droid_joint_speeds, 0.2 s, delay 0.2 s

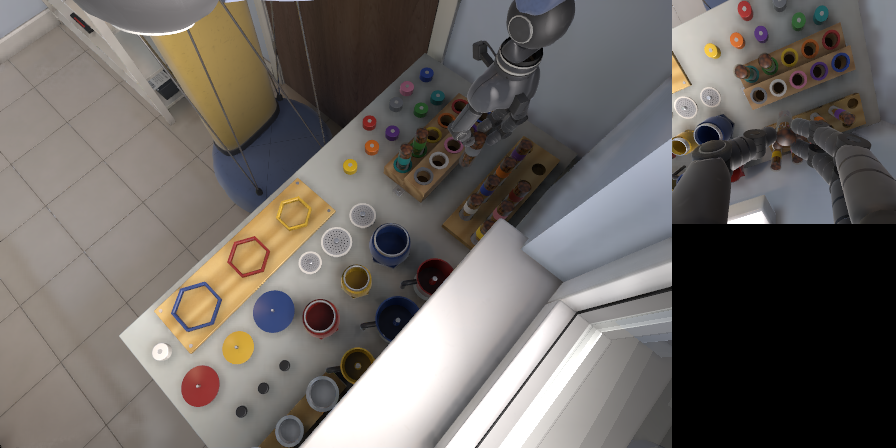R joints 106 17 -115 96 -69 12 107, 777 4 1008, 1 0 -100, 47 88 0, 18, tips 0 -21 176, 15 18 178, -15 20 178. Torso joints 774. Base. Camera 866 -471 1655, -26 24 -94, 76 65 -4

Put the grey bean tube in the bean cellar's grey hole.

[-0.12, 0.15, -0.05, 0.25, 0.05, -0.23, 0.08, 0.98, 0.000, 0.000, 0.000, 0.000, 0.000, 0.000, 0.000, 0.000, 0.000, 0.001, 0.000, 0.000, 0.00]
